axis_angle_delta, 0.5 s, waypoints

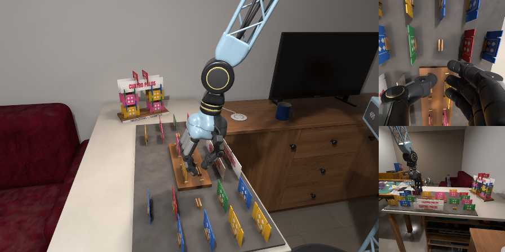R 635 166 133, 12 8 -99, 84 52 14, 16, tips 0 -21 176, 30 18 179, 0 18 178, -30 18 178. Base. Camera 471 686 552, 31 -83 -47, -93 -36 2

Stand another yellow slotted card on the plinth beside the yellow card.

position: -14.5 10.4 -3.8; rotation: -0.21 0.69 0.70 0.7; gripper: 1.6; thumb: 0.0 -0.1 0.0; index: 0.0 0.0 0.0; middle: 0.0 0.1 0.0; ring: 0.0 0.1 0.0
base: 0.0 0.0 0.0
